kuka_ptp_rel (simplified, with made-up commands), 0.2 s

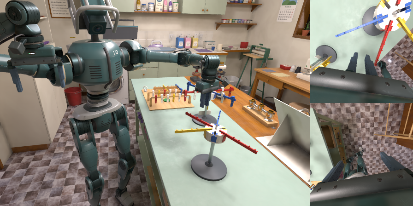R joints 144 71 -108 110 -61 115 -116, 331 -344 1290, -1 0 -100, -35 -94 0, 110. L joints 89 43 -78 76 -94 100 24, 551 281 1110, 0 0 -100, -15 -99 0, 22. Torso joints 494. Base. Camera 988 -467 1511, -65 62 -44, 68 73 3

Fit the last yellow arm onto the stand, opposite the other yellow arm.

L: PTP_REL {A1 -1.24, A2 10.51, A3 1.24, A4 11.37, A5 1.72, A6 0.59, A7 -0.24}
